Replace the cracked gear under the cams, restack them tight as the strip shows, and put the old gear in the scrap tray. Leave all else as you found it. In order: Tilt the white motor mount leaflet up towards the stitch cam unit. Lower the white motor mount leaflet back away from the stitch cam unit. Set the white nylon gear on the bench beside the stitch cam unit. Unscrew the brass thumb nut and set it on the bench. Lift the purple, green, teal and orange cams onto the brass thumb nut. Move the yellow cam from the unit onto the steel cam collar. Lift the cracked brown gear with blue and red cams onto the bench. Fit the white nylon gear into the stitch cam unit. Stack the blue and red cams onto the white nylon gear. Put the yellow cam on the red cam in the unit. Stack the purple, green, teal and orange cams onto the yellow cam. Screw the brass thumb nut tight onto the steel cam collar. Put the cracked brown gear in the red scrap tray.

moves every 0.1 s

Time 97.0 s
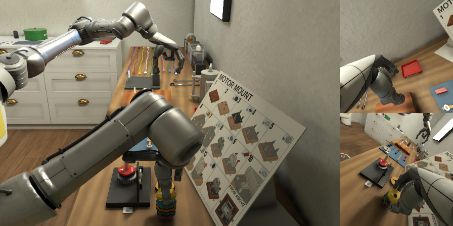C524 R501612398500600502497498600042t514521634i526579635m507580635r489544570e426586343 L501581543502600500402502480063t512489634i526410635m507409635r489457571e409554596

R494468506t501512498i499494499m500493499r500500497
R488461512t501511498r500500497
R477465524t500511498r500500497
R468474535t500511498r500500497
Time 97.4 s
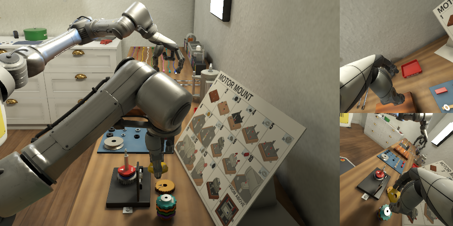C524 R494597406500600502497498600041t514522634i525578635m507580635r489544566e426579343 L501581543502600500402502480063t512489634i526410635m507409635r489457571e409554596

R460486544t500512498r500501497
R457495547t500512498r500501497
R461499543t500512498r500501497
R468501535t500512498e502503503
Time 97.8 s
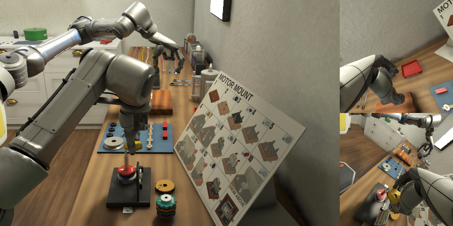C524 R478595424501600502497498600041t514522634i525578635m507580635r489545562e426580342 L501581543502600500402502480063t512489634i526410635m507409635r489457571e409554596

R478506523t500512498r500501498e502504503
R488510512t500512498e501507502
R495508504t500512498r500502499e501507502
Rt500512498e500502500
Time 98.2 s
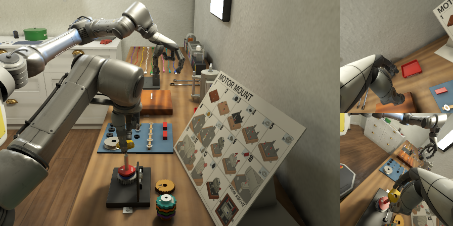C524 R473598429500600502497498600041t514522634i525578635m507580635r489546560e426582342 L501581543502600500402502480063t512489634i526410635m507409635r489457571e409554596

Rt500512498
R499499499t500512498
Rt500512498
R499500499t500512498
R499502499t500512498
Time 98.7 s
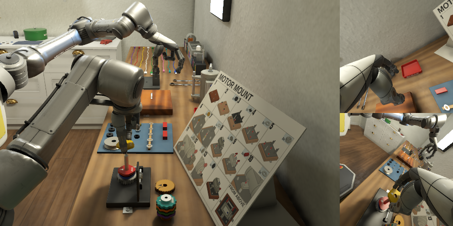C524 R473598429500600502497498600041t514522634i525578635m507580635r489547560e426581342 L501581543502600500402502480063t512489634i526410635m507409635r489457571e409554596

R499507499t500512498
R499512499t500512498
R499514499t500512498
R499513499t500512498
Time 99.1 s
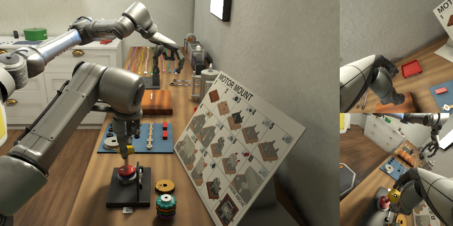C524 R473602429500600502497498600041t514522634i525578635m507580635r489547560e425584341 L501581543502600500402502480063t512489634i526410635m507409635r489457571e409554596

R499514499t500511498
R499516500t500511498
R499520499t500511498
R499521499t500512498
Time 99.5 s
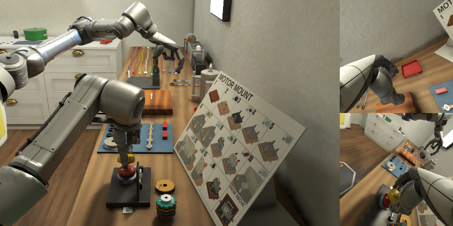C524 R473609429500600502497498600041t514522634i525578635m507580636r489547560e424589341 L501581543502600500402502480063t512489634i526410635m507409635r489457571e409554596

R499517499t500512498i500495499
R499511499t500511498
R499504499t500511498
Rt500511498
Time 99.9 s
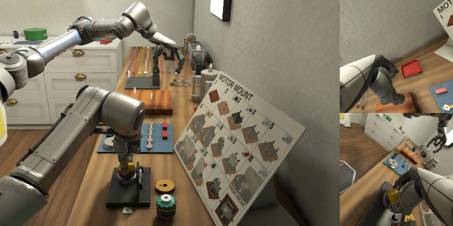C524 R474615429500600502497498600041t514522634i526578635m507580636r489547560e423592340 L501581543502600500402502480063t512489634i526410635m507409635r489457571e409554596

Rt500511498
Rt500511498
Rt500509499i499496500m499495499
Rt500503500i500499500m500498500
Rt500499500i500501500m500501500
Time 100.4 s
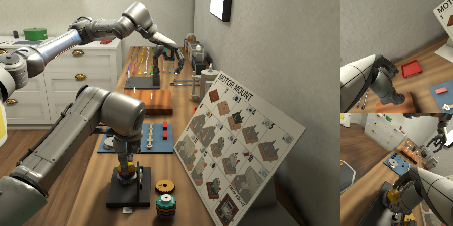C524 R473615429500600502497498600042t514521634i526579636m507580636r489547560e423592340 L501581543502600500402502480063t512489634i526410635m507409635r489457571e409554596

R499498499
Rt500499500i500501500m500501500
Rt500499500i500501500m500501500
Rt500497500i500503500m500503500
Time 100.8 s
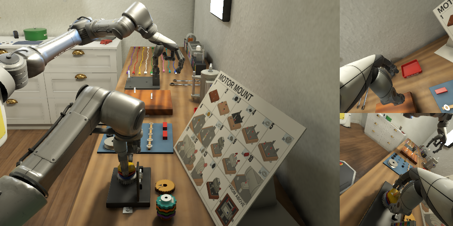C524 R474615429500600502497498600046t513519634i526581636m507582636r489547560e423592340 L501581543502600500402502480063t512489634i526410635m507409635r489457571e409554596

Rt499494500i500507500m500506500r500499503
Rt499491500i500510500m500509500r500497506
Rt498490500i500511500m500510500r500497507
R499498499t498489500i499511500m500510500r500498507
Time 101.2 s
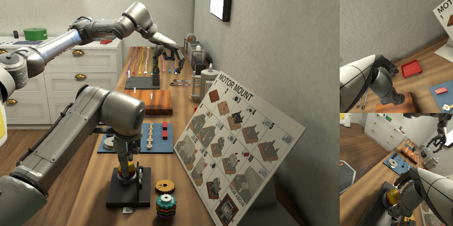C524 R474615429500600502497498600066t512510634i526592636m507592636r489544567e423592340 L501581543502600500402502480063t512489634i526410635m507409635r489457571e409554596

R499491499t499493500r500499505
R499481499
R498469500i500501500r500500502
R499462499
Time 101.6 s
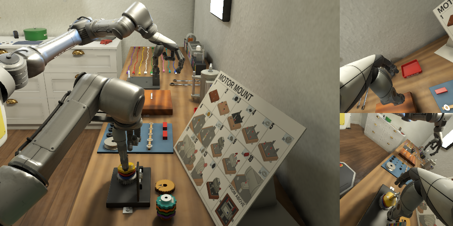C524 R473606429500600502497498600077t511504634i525597636m507597636r489543571e424588341 L501581543502600500402502480063t512489634i526410635m507409635r489457571e409554596

R503463495
R508470489
R517482478
R527491467
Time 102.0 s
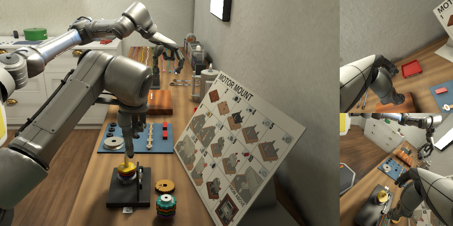C524 R479595423500600503497497600077t511504634i525597636m507597636r489543571e426580342 L501581543503600500402502480063t512489634i526410635m507409635r489457571e409554596

R534497458
R538501454
R537507456
R532515461
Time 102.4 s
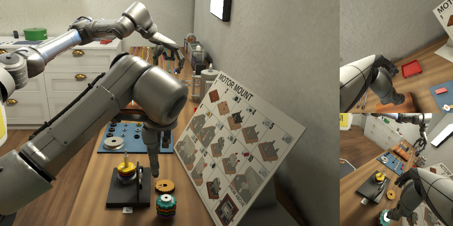C524 R495597404499600503497497600077t511504634i525597636m507597636r489543571e427579343 L501581543503600500402503480063t512489634i526410635m507409635r489457571e409554596

R523527472e503506505
R514535482
R506531491
R501521497
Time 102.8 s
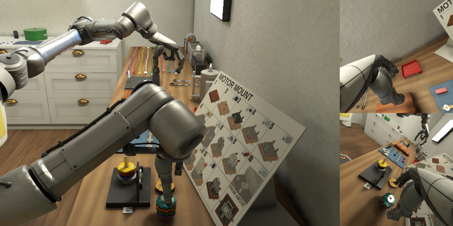C524 R501610398499600503497497600077t511504634i525597636m507597636r489543571e427583344 L501581543502600500402502480063t512489634i526410635m507409635r489457571e409554596

R499510500
R498503500
hold
hold
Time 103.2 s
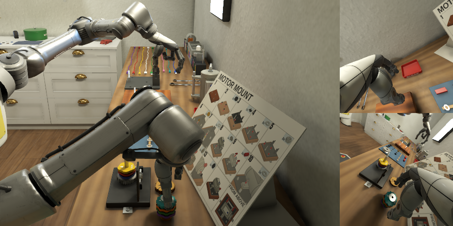C524 R501611398500600502497498600077t511504634i525597636m507597636r489543571e426585343 L501581543502600500402502480063t512489634i526410635m507409635r489457571e409554596

R499510500500499500500i500499500m500498500
R499521500t501504500i500496500m500495500
R499527500500499500500t501507500i500492500m500492500
R499525500t502510500i500490500m500495500
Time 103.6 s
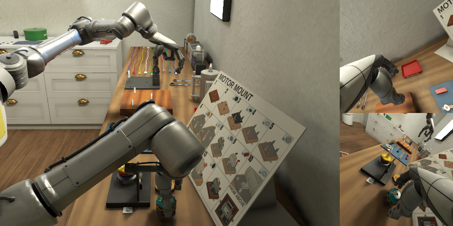C524 R501620398500600502495498600066t512509634i525592636m507591636r489543571e426589343 L501581543502600500402502480063t512489634i526410635m507409635r489457571e409554596

R499518499t501509500i500496500m500495500
R498510499t500503500i500496500m500495500
R498504500t500498500i500499500m500499500
R499501500t500503500i500496500m500498499r500500499
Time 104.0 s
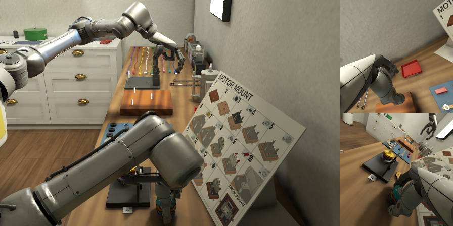C524 R501625398500600502495498600058t512513634i525587636m507587636r489543571e425592343 L501581543502600500402502480063t512489634i526410635m507409635r489457571e409554596

Rt500500499i500499500r500500501
Rt500501500r500500501
Rt500505500i500497500m500496500r500500499
Rt500503500m500497500r500500499
R499500499t501506500i500495500m500494500
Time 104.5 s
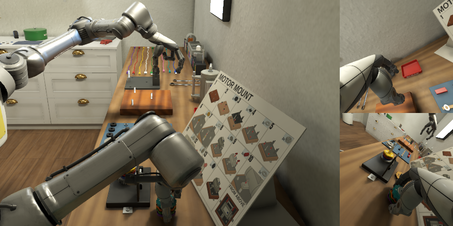C524 R501625398500600502495498600050t513518634i525584636m507584635r489543571e425592343 L501581543502600500402502480063t512489634i526410635m507409635r489457571e409554596

Rt501504500i500494500r500500501
Ri500494500m500495500
Rt500499500i500498500m499500500
R498498500t500504499i500499499m500499499r500500499
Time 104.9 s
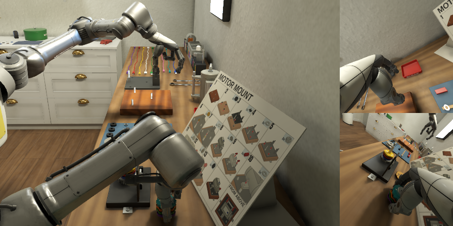C524 R501625398500600502495498600044t513519634i525579636m507580635r489543572e425593343 L501581543502600500402502480063t512489634i526410635m507409635r489457571e409554596

R498491499t501509499i500497499m500497499r500500497
R499482499t501513498i500495499m500495499
R499472499t501511498r500500497
R498466500500499500500t501511498i499493499m500494499r500500497e505481504
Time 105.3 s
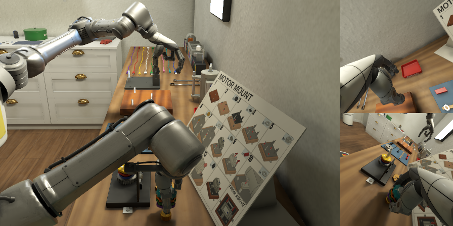C524 R501618398500600502495498600041t514522634i526579635m507580635r489543569e426589343 L501581543502600500402502480063t512489634i526410635m507409635r489457571e409554596

R497462501t500511499r500500497e504477503
R495461503t500510499r500500497
R489462511t501511498r500501497
R482464519t501512498r500501497
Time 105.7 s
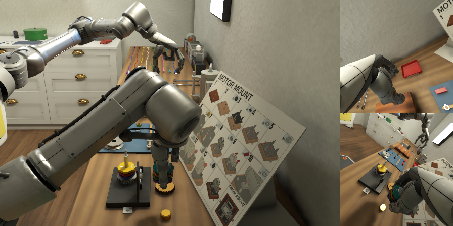C524 R499602400500600502495498600041t514521634i526578635m507579635r489544565e427580344 L501581543502600500402502480063t512489634i526410635m507409635r489457571e409554596

R472473530501501500500t501512498r500501497
R465484538t501512498r500501497
R461494542t501512498
R461498543t501512498r500501499e500503500
